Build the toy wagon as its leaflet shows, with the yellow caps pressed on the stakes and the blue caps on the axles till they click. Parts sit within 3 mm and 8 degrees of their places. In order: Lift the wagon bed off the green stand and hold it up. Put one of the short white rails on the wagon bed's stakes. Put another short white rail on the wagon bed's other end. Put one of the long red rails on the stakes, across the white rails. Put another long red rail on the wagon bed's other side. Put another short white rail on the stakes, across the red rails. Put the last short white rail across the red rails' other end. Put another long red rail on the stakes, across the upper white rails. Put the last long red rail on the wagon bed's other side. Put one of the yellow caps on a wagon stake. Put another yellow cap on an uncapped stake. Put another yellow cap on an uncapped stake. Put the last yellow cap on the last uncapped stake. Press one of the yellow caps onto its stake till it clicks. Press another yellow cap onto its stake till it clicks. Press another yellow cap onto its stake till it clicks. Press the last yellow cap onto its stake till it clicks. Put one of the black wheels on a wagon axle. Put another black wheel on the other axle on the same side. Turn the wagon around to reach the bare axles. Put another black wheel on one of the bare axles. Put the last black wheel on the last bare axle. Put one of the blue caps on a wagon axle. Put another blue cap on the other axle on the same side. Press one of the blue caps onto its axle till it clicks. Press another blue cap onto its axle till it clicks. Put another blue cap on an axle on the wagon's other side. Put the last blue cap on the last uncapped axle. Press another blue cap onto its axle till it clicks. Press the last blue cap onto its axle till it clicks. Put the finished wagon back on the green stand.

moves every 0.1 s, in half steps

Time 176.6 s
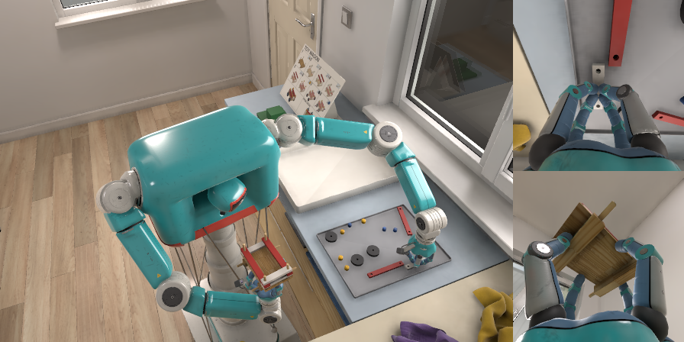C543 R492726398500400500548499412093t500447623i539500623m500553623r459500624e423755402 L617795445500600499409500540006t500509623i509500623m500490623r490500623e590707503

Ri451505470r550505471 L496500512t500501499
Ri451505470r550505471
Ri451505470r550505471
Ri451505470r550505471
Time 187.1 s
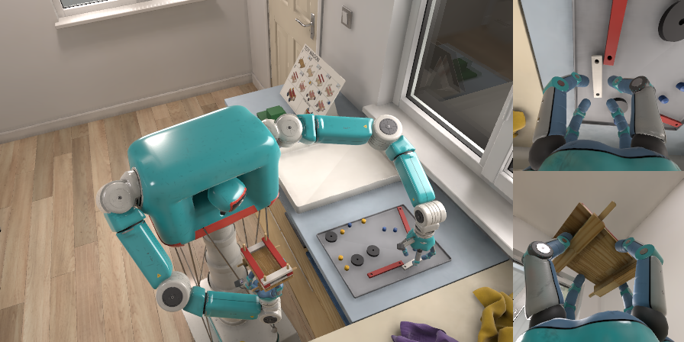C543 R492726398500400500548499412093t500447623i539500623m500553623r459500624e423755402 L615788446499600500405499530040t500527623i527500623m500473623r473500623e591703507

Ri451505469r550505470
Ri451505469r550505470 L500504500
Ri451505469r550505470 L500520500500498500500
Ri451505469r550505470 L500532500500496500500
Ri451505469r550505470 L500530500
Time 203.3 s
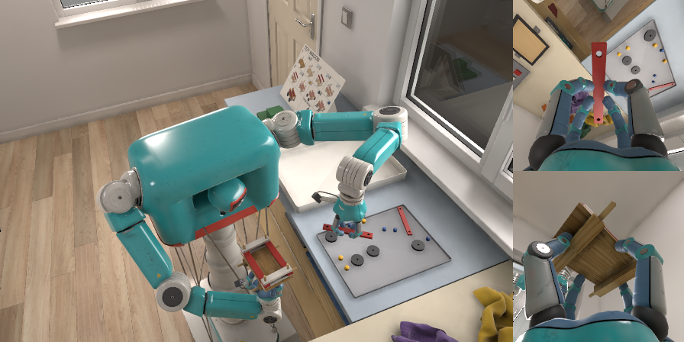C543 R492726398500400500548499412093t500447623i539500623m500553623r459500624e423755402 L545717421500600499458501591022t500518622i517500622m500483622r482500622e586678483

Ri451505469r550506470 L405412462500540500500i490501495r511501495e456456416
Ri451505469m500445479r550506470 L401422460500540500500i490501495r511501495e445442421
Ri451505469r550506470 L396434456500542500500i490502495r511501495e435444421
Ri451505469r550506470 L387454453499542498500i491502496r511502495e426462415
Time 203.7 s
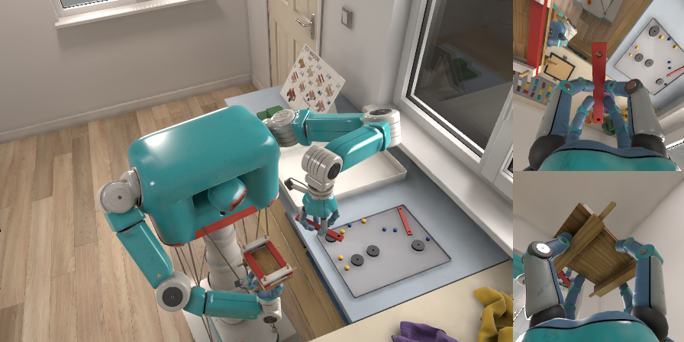C543 R492726398500400500548499412093t500447623i539500623m500553623r459500624e423755402 L523701412501600500488501599022t500518622i517500622m500483622r482500622e574666465

Ri451505469m500446479r550506470 L381474452500540500500i491502496r511502495e418464420
Ri451505469r550506470 L380488450500538500500i491502496m499509496r511502495e412470426
Ri451505469r550506470 L380494450497536499500i491502496m499509497r511502495e406482428
Ri451505469m500445479r550506470 L380498450497534499500i491502496m499509497r511502495e401494431
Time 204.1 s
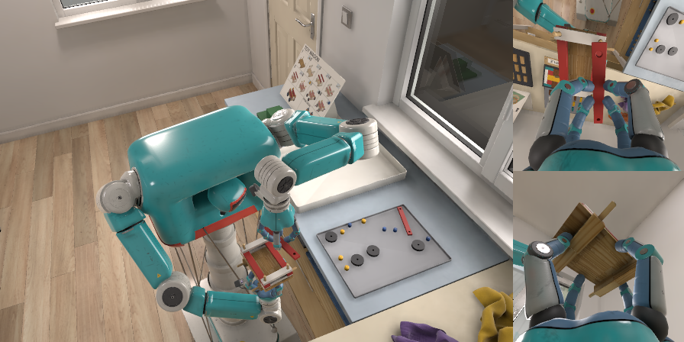C543 R492726398500400500548499412093t500447623i539500623m500553623r459500624e423755402 L497699401501600499517501599022t500518622i517500622m500483622r482500622e554660448

Ri451505469r550506470 L396506456498530501500i491502496m499509496r511502495e412504443
Ri451505469r550506470 L431522472498520501500i490502496m499509496r511502495
Ri451505469m500446479r550506470 L465528487498510501500i491502496m499509496r511502495
Ri451505469r550506470 L489516498i490502496m499509496r511502495
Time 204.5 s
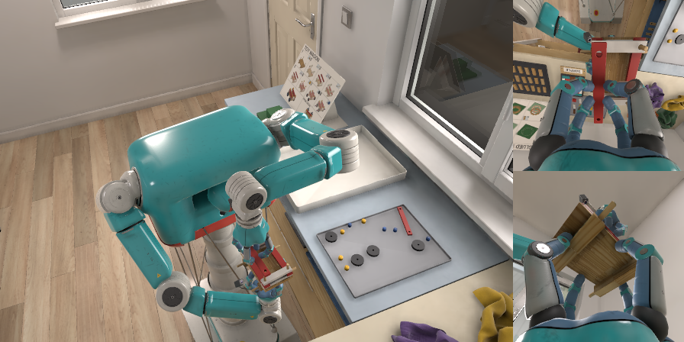C543 R492726398500400500548499412093t500447623i539500623m500553623r459500624e423755402 L484704395500600499529501596022t500518622i517500622m500483622r482500622e541662439

Ri451505469r550506470 Li490502496m499509496r511502495
Ri451505469m500445479r550506470 L499498503i490502496m499509496r511502495
Ri451505469r550506470 Lt500492496i490502495m499509496r511502495
Ri451505469r550506470 Li490502495m499509496r511502495
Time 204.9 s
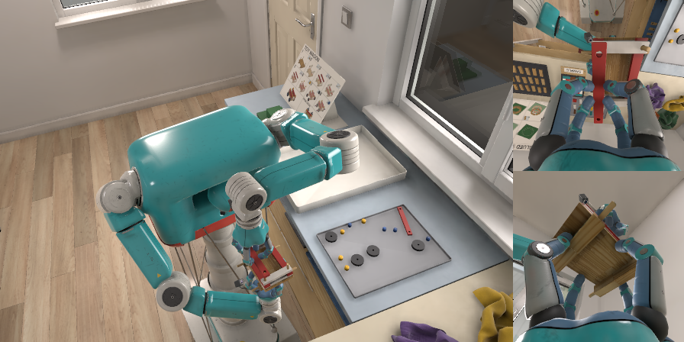C543 R492726398500400500548499412093t500447623i539500623m500553623r459500624e423755402 L484704395500600499529501596022t500518622i517500622m500483622r482500622e541663439

Ri451505469m500446479r550506470 Li490502495m499509496r511502495
Ri451505469r550506470 L498498504i491502496m499509496r511502495
Ri451505469r550506470 L498502504500498500500t500492497i491502496m499509496r511502495
Ri451505469m500445479r550506470 L498506504i491502496m499509496r511502495
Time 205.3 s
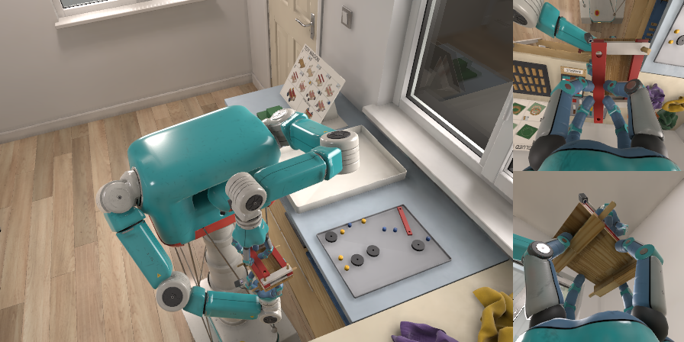C543 R492726398500400500548499412093t500447623i539500623m500553623r459500624e423755402 L484705395500600499528501596022t500518622i517500622m500483622r482500622e541663439

Ri451505469r550506470 L498510501i491503496m499509496r511502495
Ri451505469r550506470 L498514501t500492496i491503496m499508496r511503495
Ri451505469m500446479r550506470 L498514501i491503496m499508496r511503495
Ri451505469r550506470 L499510503i490503496m499509496r511503495
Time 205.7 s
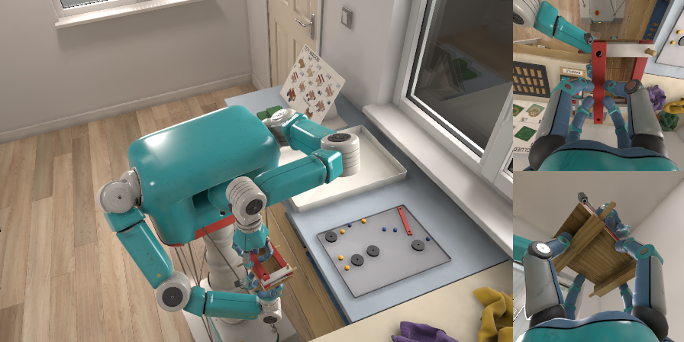C543 R492726398500400500548499412093t500447623i539500623m500553623r459500624e423755402 L484708395500600499528501596022t500518622i517500622m500482622r482500622e542664439

Ri451505469r550506470 Li490503495m499509496r511503494
Ri451505469m500445479r550506470 Li490503495m499509496r511503494
Ri451505469r550506470 Li490503495m499509496r511503495
Ri451505469r550506470 Li490503495m499509496r511503495
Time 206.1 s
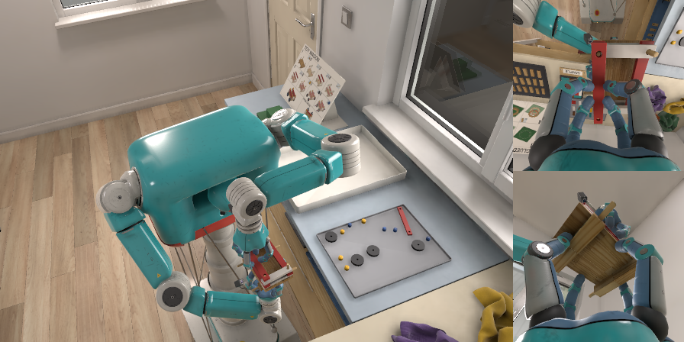C543 R492726398500400500548499412093t500447623i539500623m500553623r459500624e423755402 L484709396500600499528501596022t500518622i517500622m500482622r482500622e542665439

Ri451505469m500446479r550506470 L498506501i490503495m499509496r511503495
Ri451505469r550506470 L498516501i490503495m499509496r511503495
Ri451505469r550506470 L498514501i490503495m499509496r511503495
Ri451505469m500445479r550506470 Li490503495m499509496r511503495
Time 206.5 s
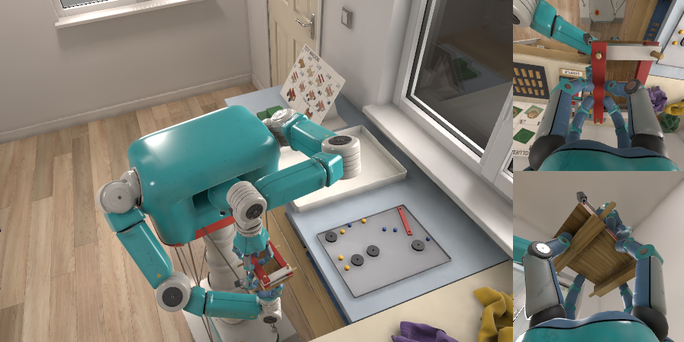C543 R492726398500400500548500412093t500447623i539500623m500553623r459500624e423755402 L484711395500600499528501596022t500518622i517500622m500482622r482500622e542666438

Ri451505469r550506470 L499498503i490503495m499509496r511503495
Ri451505469r550506470 Li490503496m499509496r511503495
Ri451505469m500446479r550506470 Lt500493497i492502497m499507497r509502496
Ri451505469r550506470 L500498500t500497499i497501499m500503499r504501499
